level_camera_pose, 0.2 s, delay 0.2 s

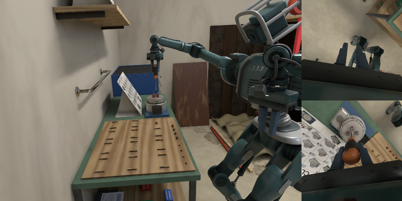R 24 221 1402, 0 100 0, 85 0 -52, 33. L 329 269 519, 1 100 0, -45 1 90, 21. Base. Camera 536, -1 30 95, 100 5 0
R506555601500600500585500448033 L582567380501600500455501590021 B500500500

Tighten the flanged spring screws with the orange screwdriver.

R504555598501600500534500406027
